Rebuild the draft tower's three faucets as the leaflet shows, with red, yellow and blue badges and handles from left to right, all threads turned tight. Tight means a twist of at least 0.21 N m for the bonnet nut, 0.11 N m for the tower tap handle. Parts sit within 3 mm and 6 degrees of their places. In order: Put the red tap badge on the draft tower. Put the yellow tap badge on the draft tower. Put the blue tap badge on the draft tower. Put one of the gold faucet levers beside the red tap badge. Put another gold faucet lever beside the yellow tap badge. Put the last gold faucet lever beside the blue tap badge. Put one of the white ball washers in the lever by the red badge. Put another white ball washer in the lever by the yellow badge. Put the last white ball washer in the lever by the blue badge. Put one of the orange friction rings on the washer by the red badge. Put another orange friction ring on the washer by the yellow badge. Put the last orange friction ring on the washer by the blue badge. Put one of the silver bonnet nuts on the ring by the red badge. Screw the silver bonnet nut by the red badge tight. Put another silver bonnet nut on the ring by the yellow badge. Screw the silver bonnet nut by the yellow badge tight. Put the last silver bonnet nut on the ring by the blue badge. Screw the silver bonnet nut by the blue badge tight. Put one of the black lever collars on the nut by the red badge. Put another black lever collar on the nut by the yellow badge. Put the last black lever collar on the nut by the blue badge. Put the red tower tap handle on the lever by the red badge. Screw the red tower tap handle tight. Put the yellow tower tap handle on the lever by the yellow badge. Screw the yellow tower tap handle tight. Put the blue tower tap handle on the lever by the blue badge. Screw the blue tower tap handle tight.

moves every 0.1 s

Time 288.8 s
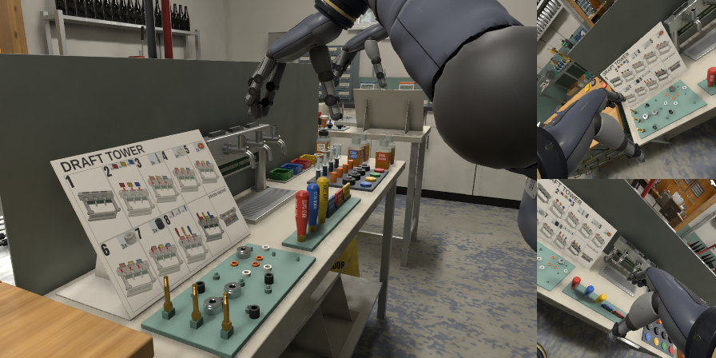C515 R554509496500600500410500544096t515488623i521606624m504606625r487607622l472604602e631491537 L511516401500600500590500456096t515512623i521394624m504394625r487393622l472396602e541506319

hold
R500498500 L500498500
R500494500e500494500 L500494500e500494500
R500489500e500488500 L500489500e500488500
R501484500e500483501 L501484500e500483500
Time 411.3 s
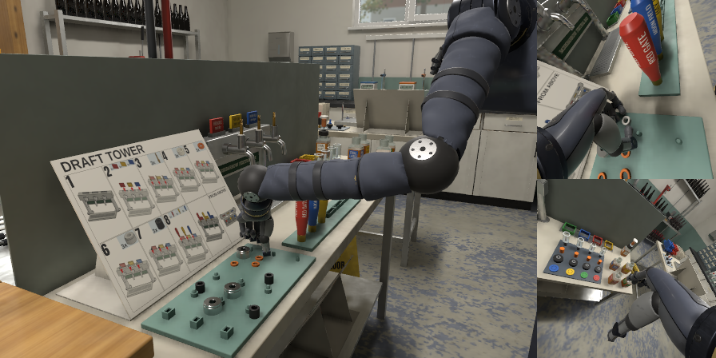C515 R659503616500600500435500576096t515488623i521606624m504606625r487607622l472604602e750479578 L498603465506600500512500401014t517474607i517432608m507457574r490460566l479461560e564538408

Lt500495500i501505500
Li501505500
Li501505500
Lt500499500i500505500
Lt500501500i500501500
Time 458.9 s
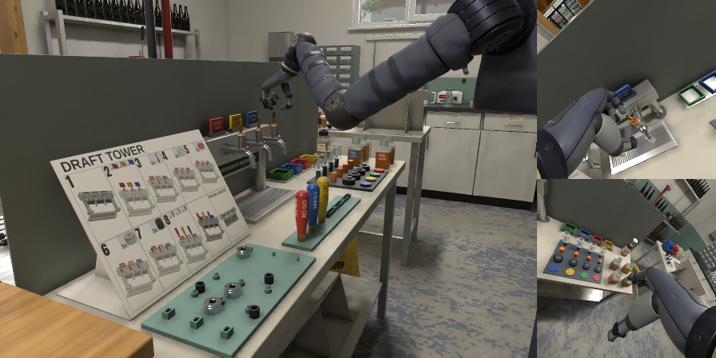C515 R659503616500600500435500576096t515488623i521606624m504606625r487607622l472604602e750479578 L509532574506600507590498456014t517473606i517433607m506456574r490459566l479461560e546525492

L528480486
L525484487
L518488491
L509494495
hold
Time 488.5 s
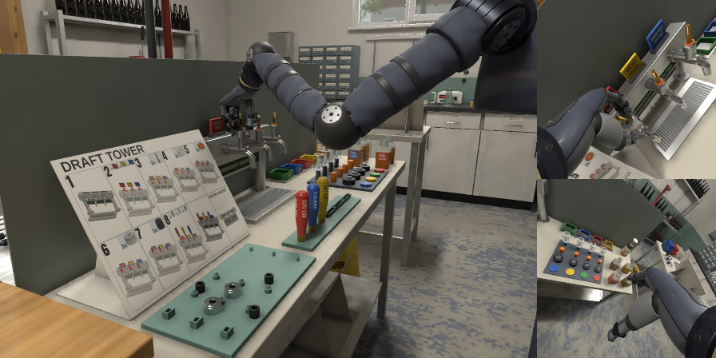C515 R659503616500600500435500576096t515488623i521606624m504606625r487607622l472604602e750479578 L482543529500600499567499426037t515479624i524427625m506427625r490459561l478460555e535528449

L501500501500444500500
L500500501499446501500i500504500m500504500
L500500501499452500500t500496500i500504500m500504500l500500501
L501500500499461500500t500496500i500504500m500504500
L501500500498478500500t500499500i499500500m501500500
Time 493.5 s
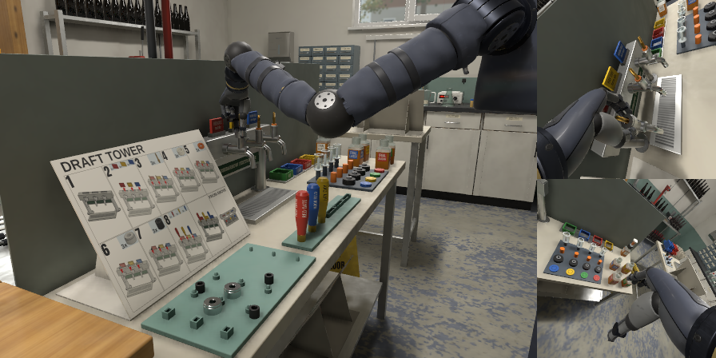C515 R659503616500600500435500576096t515488623i521606624m504606625r487607622l472604602e750479578 L482543529500600499520499402024t515472624i523433625m506433625r490459557l479459552e531522448

L500500502500553500500t500484495r500498499
L501500502500552500500
L501500502501545500500
L501500502501536499500t500488497i500504499m500505499
L502500502500521500500t500496499i500501500m500501500
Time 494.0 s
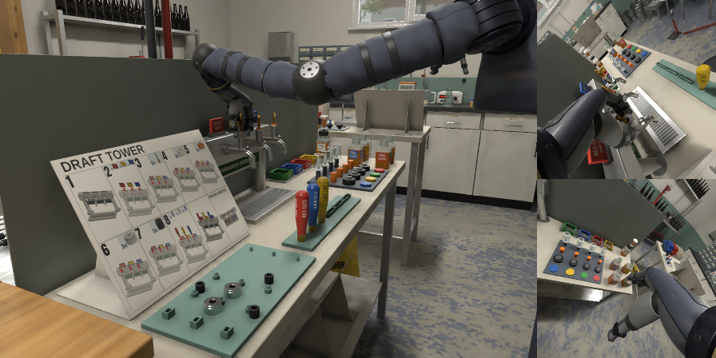C515 R659503616500600500435500576096t515488623i521606624m504606625r487607622l472604602e750479578 L482543529501600501436501423025t516473624i523433625m506434625r490457556l478458551e525508466

L502500502499508500500t500501500i500499500m500499500
L502500501499497500500t500501500i500497500m500497500
L501500501499488500500t499502500i500496500m500496500
L500501500499471501500t500502500i500495500m500495500
L500501499499454501500i500498500m500497500
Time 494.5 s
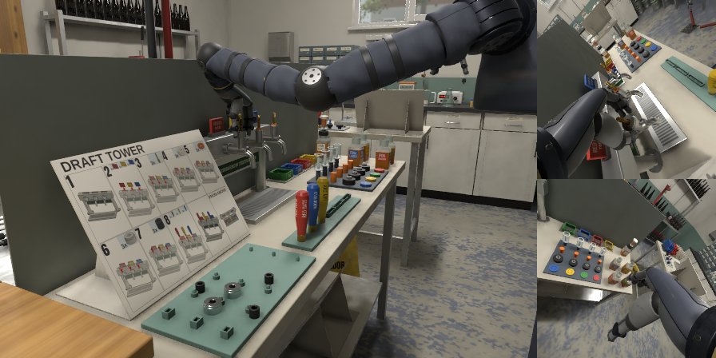C515 R659503616500600500435500576096t515488623i521606624m504606625r487607622l472604602e750479578 L482543529500600500451499413034t515478625i523429625m506430625r490457556l478458551e526511462

L501501498500446500500
L501499499501445500500t500501500r500501501l500500501
R500500500 L500499499501445500500m500499500r500501502l500500503e513521475
L500500500500445500500i500499501r500502506l500501503
L501501501500445500500r500501504l501502505
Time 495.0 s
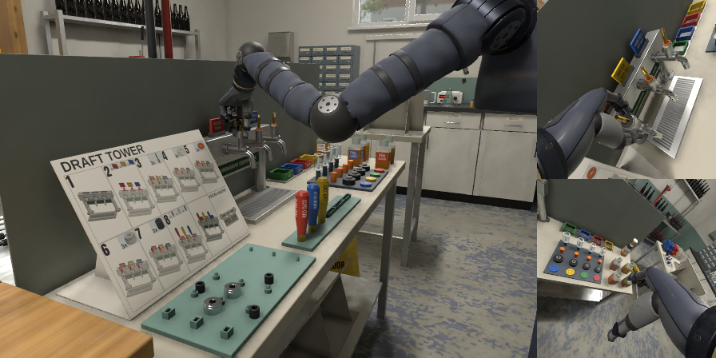C515 R659503616500600500435500576096t515488623i521606624m504606625r487607622l472604602e750479578 L482543528500600499547499412036t515479625i523428625m506428625r490459559l478459554e532524446

L501500502500445500500t500495500i500503500m501503500r500501507l501502506
R501500500 L501500501499444500500i500506500m501504501
L500500501499445500500t500495500i500506500
L500500501499450501500t499495500i500505500m500505500
L501500500499458500500i500501500m500500499
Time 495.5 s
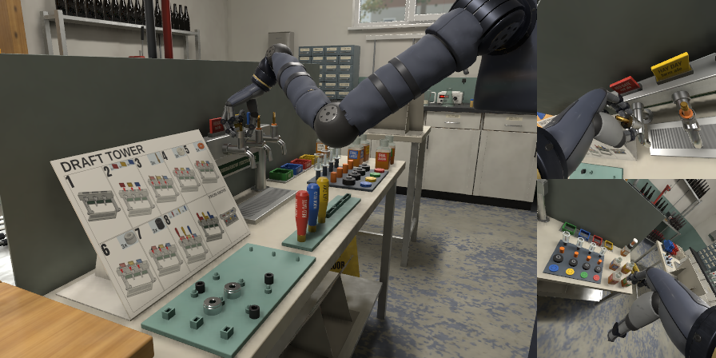C515 R659503616500600500435500576096t515488623i521606624m504606625r487607622l472604602e750479578 L482543529500600501600500498027t514474625i524433626m506431626r490460566l479461560e536529459

L501500500498474500500t501496499i500503499m500502499
L500500499498492500500t503490497i499507498m500506498r500500498l500500498
L500500499499511500500t503484495i498510497m499510497r500500497
L500500499500526499500t503484495r500500497l501500497
L500500499500540499500t502483495i499510497r500500497
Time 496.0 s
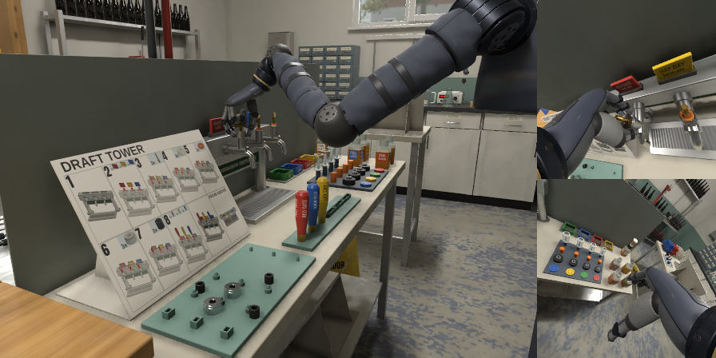C515 R659503616500600500435500576096t515488623i521606624m504606625r487607622l472604602e750479578 L482543529500600499600500494024t516472624i523433625m506433625r490460563l479461557e537529461

L500500499500549500500t500485496i499509498m500507498r500500497l501499498
L500500500500552500500t500484496i499510498r500500497l500500498
L500500500501553499500r500500497l500500498
L500500500501553499500t500483495l500500498
L500501500501553499500t500483495r500499497l500499498
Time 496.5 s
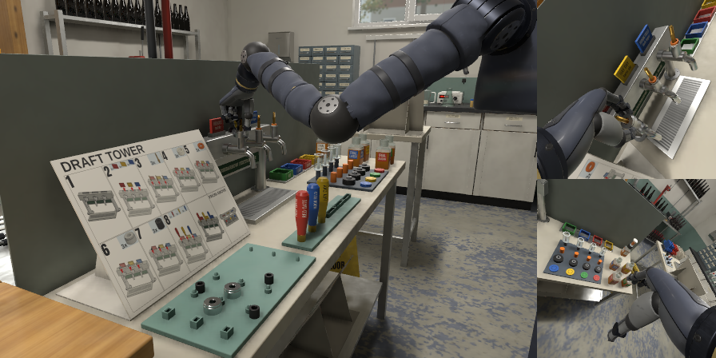C515 R659503616500600500435500576096t515488623i521606624m504606625r487607622l472604602e750479578 L482543529500600499547499412024t516472624i524434626m505433625r490460559l479460553e533525446

L500501501501553499500
L500500501501553499500
L500500501501553500500t500483495r499499499l500499499
L500501501501551500500
L501500501500545500500
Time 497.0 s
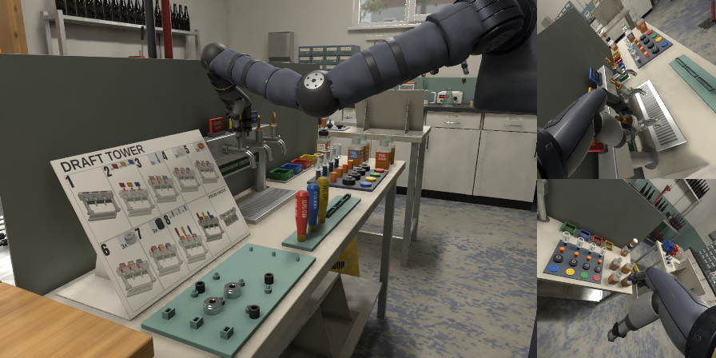C515 R659503616500600500435500576096t515488623i521606624m504606625r487607622l472604602e750479578 L482543529500600500455500410024t516473624i524435626m505434625r490458557l478459552e527513458

L501500502500536500500t500487496i499507498m501505498r500499499
L501500502500521500500t500496499i500502499m500502499r501500500
L501500501500505500500t500501500i500499500m500499500r500501500
L500500501499482501500t500501500i500497500m499497500
L500501500499461501500t500501499i500496500m500496500
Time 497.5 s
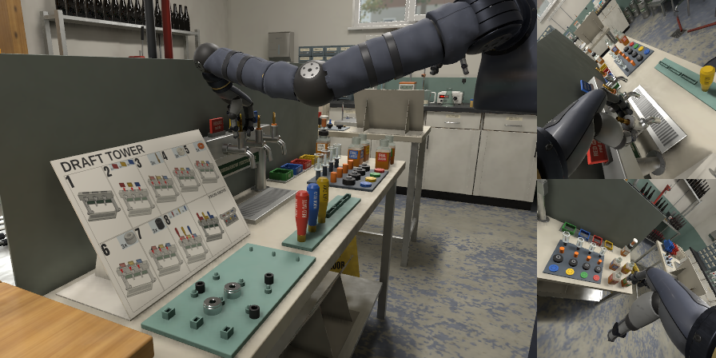C515 R659503616500600500435500576096t515488623i521606624m504606625r487607622l472604602e750479578 L482543529500600500442500418029t516477625i524434625m506433625r490459556l478459552e525508464

L500501499500449500500t500502499i500495500m500495500
L501500499500445500500t500503500i500494500m500495500r500501502l501502503
L501499499500445500500m501497500r500501506e513523467
L501499500500445501500t499501500l500501505
L500500501500444501500t499500500
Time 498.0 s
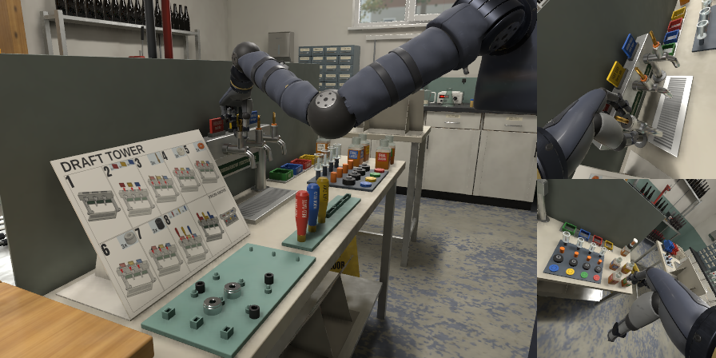C515 R659503616500600500435500576096t515488623i521606624m504606625r487607622l472604602e750479578 L482543529500600499545499411038t516480624i524426625m506427625r490460562l478461556e531522445

R499500500 L500500500500444500500t499496500i500504500m500502500r500500505l500500504
L500501499500444500500t500495500i500505500m500504500
R499500500 L500501500500444500500i500505500
R501500501 L500500502500444500500t500496500i500505500m500504500
R501500501 L501500502499447500500t500496500i499506500m500504500
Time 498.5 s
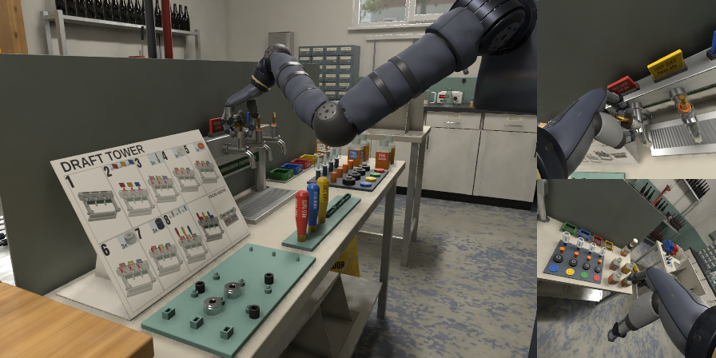C515 R659503616500600500435500576096t515488623i521606624m504606625r487607622l472604602e750479578 L482543529500600501600500492028t515475624i524433626m506432625r490460566l478461559e535528456

L501500501498464500500i499501500m500504500
L501500500i499502499m500501499
Lt501492498i499506498m500505498r500499498l501500499
L501500498499500500500t502485496i499509498m500508497r500500497l501500497
Lt502484495r500500497
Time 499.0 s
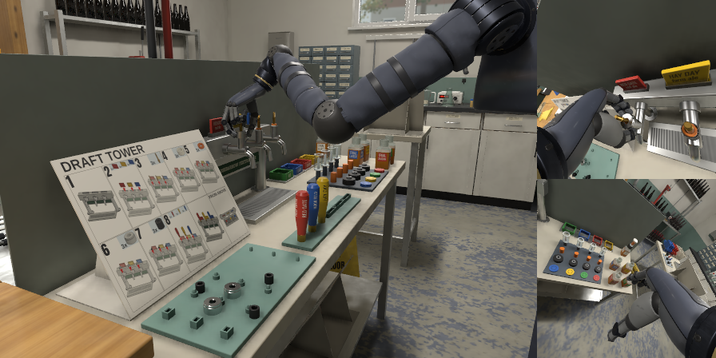C515 R659503616500600500435500576096t515488623i521606624m504606625r487607622l472604602e750479578 L482543529500600500599500513025t515473624i524433625m507432625r490460565l479460558e536528465

L501500499500502500500t501482495i498510497m499509497r500500497l500500497
L501500499500522499500t501479493i498512496m499511496r500500497
L500500499500544499500r500500497l500499498
L500500498500556499500r500500497l501499498
L500500498500559500500t501479493r500499497l500499498
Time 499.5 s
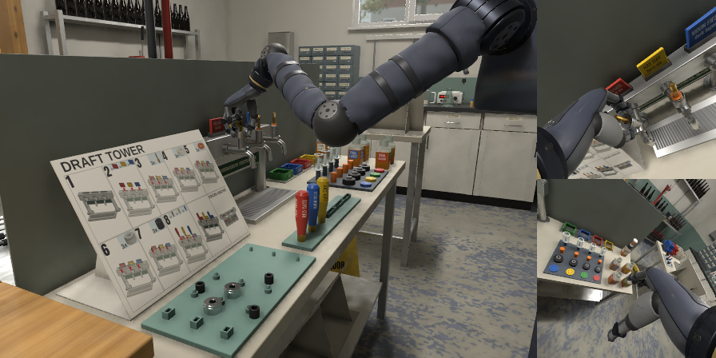C515 R659503616500600500435500576096t515488623i521606624m504606625r487607622l472604602e750479578 L482543529500600499588499452024t516472624i524434625m506433625r490460559l479459554e535528452

L500500499500559500500
L500500500501557499500r500499498l500499498
L500500500501554499500
L500499500501550499500
L500499501501543499500t500481494i498511497m500509497r500499499
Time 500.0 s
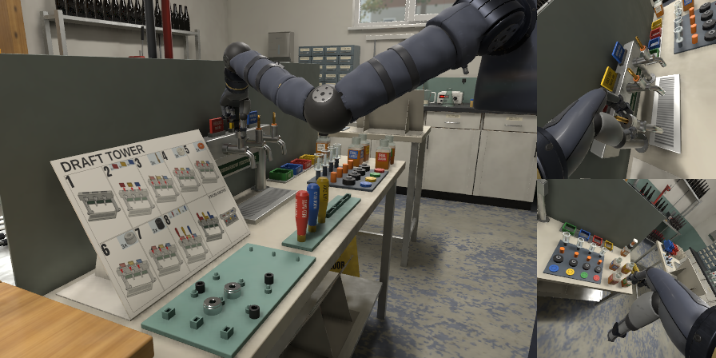C515 R659503616500600500435500576096t515488623i521606624m504606625r487607622l472604602e750479578 L482543529500600499517499401023t517472624i524434625m506433624r490459557l479458552e530520446

L500499501501537500500t498486496i499508498m500506498l500500499
L501499501501531500500t497484495i499509498m501506498r499499499
L501499501501527500500t495482494i499510497m501507497r499499499
L501499501500523500500t495479493i498511497m501508497
L501499501500520500500t495478493r500499500
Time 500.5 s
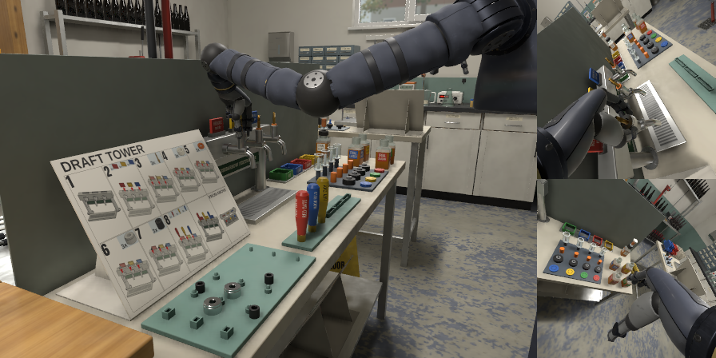C515 R659503616500600500435500576096t515488623i521606624m504606625r487607622l472604602e750479578 L482543529500600500463500407023t519472624i524435625m506434624r490458556l478458551e526513457

L500499501500517500500t494478492m500509497
L499500501500515500500
L499500502500514501500
L499500502500513501500t492479493i499508498
L499499502500510500500
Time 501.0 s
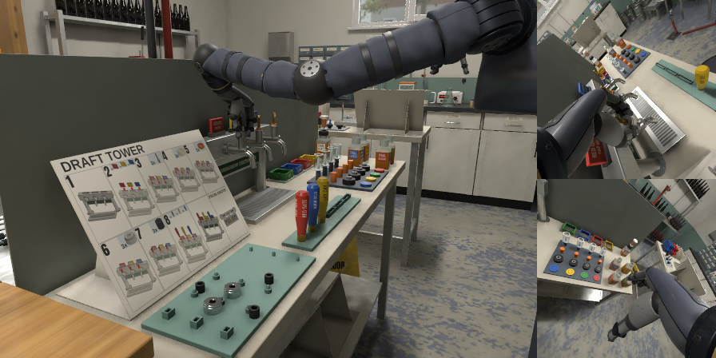C515 R659503616500600500435500576096t515488623i521606624m504606625r487607622l472604602e750479578 L483543528500600500439501421021t521471624i523437625m506434624r490457556l478458551e525508465

L499499502500508500500t492482494i500507498m500508497
L499500502499505501500t496493498i500503499m500503499
Lt500501500i500499500m500499500
Lt499502500i499498500m500498500
Lt498503500i499496500m500497500
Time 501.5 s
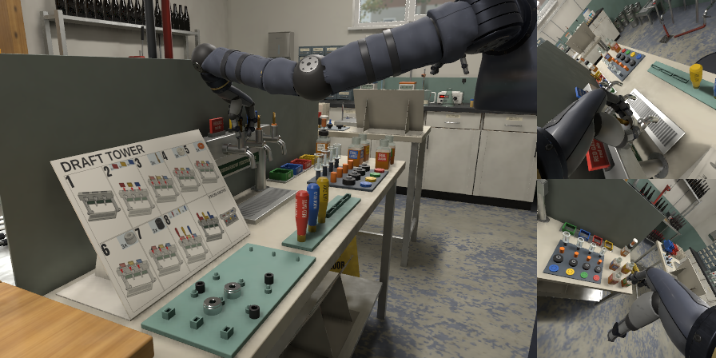C515 R659503616500600500435500576096t515488623i521606624m504606625r487607622l472604602e750479578 L483543529500600500433500426026t523474624i523435625m505433624r490457556l478458551e525506468

L499500501500500500500t498503500i500495500m500496500
Lt495504500i500494500m501496500r500502503l500501503
Lt493504500i500495500m501496500r500503504
R499500500 L499500499t492504500m501498501r500502506l501502506
Lt496502500i500498500l500501504
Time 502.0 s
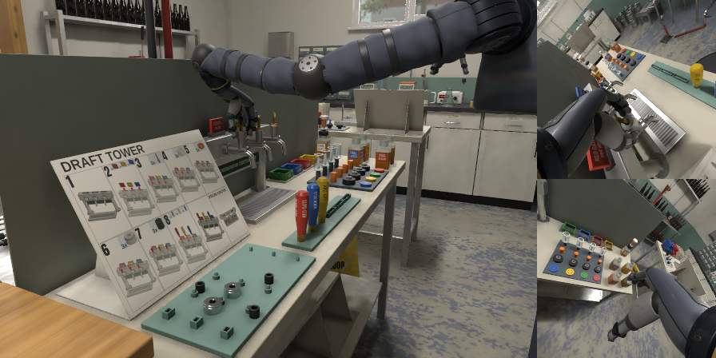C515 R659503616500600500435500576096t515488623i521606624m504606625r487607622l472604602e750479578 L482543529500600500433500426038t515480624i523428625m506427625r490460562l478460556e525505468

L500500499500499500500t499500500m500499500l500500503
L500500499500490500500r500500502l500500502
L500500499500478500500r500500502
L500500498499468501500r500500502
L500500499500462500500r500500502l501500501
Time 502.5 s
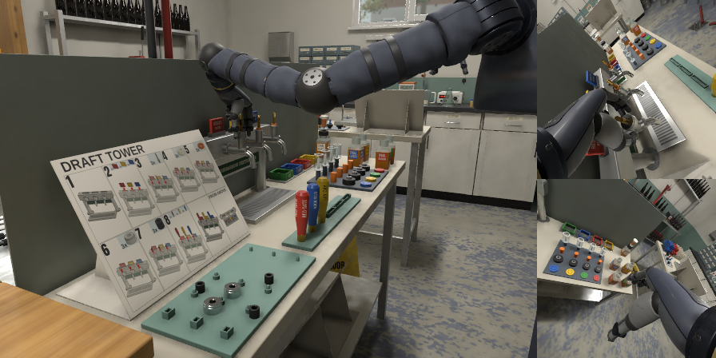C515 R659503616500600500435500576096t515488623i521606624m504606625r487607622l472604602e749479578 L482543529500600499463499407038t515480624i523427625m506426625r490460565l478461558e526512459

R501500499 L501500501501463500500
L501500501501468500500
L500500501500480500500
L500500501500492500500
hold
